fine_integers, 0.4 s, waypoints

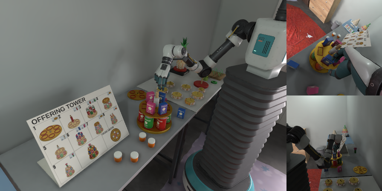R 505 -272 207, -3 1 -100, 83 55 -2, 31, tips 15 24 125, 24 70 126, 6 70 125, -10 40 66, -22 39 59. Base. Camera 1135 525 721, -45 -74 -50, -87 49 6
50475,-27169,20702,-14760,-27444,123,3127,1545,2360,12476,2411,6990,12599,625,6984,12530,-988,3992,6552,-2160,3925,5919,0,0,0

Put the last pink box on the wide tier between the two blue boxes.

44687,-32565,16164,-10689,-29456,19,3116,1533,2372,12476,2341,7066,12599,623,7021,12534,-990,3998,6601,-2140,3910,5926,17,13,-1
